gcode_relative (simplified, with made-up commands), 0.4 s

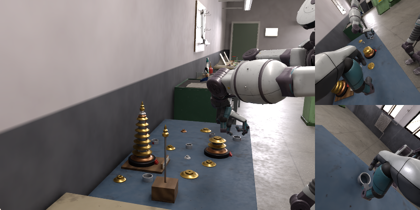R 440 -304 38, -4 -1 -100, -97 -23 4, 35, tips 23 20 140, 23 97 142, 9 54 93. L 506 310 243, 0 -3 -100, -11 99 -3, 30, tips 24 -23 134, 24 -93 136, 9 -55 93. Base. Camera 452 1531 603, 26 -94 -21, -96 -27 1

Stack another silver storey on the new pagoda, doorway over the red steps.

T1 G91 G1 X0.4 Y-0.7 Z0.5 A-0.3 B0.0 C-20.6 S34.9
T2 G91 G1 X0.0 Y0.0 Z0.0 A0.0 B0.0 C0.0 S30.5
